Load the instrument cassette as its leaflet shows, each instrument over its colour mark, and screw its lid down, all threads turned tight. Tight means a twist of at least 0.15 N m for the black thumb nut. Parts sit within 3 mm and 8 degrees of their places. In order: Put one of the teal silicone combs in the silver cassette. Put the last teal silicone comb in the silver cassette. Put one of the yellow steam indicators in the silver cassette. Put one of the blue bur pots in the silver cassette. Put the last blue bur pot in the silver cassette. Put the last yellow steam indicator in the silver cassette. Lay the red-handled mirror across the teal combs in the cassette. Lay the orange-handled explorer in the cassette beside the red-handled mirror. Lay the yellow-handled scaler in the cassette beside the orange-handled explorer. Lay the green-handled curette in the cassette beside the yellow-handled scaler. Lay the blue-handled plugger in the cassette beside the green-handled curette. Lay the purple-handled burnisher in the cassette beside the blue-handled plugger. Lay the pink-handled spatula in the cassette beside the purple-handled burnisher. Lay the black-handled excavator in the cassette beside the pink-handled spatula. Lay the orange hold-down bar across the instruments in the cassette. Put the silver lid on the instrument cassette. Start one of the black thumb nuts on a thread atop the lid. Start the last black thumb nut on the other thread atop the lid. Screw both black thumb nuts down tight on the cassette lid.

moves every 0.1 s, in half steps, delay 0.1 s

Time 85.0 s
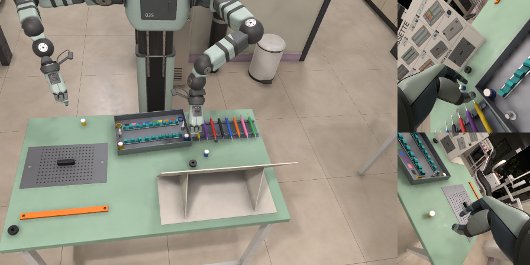C550 R402727468501600499547499412012t513522605i513557606m506536563r492534555e358672548 L528742450500600502486498599014t513479605i513442605m506463561r492466555e573662509

L566508450497500499500
L554524461
L533532476
L513532491
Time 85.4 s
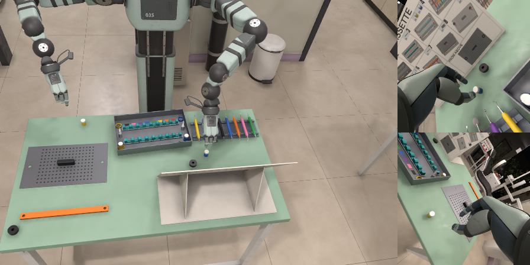C550 R402727468501600500547499412012t513522605i513557606m506536563r492534555e358672548 L542745439501600501486499599014t513479605i513442605m506463562r492466555e576664511

L504526500
L501514502
L502506504
hold
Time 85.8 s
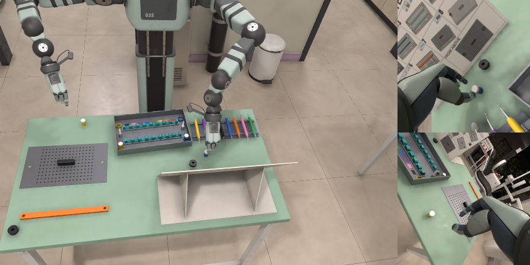C550 R402727468501600500547499412012t513522605i513557606m506536563r492534555e358672548 L543750438501600501487499599014t513479605i513442605m506463562r492466555e575666510

hold
hold
L501508502t500502500i500499500
L501520502500498500500
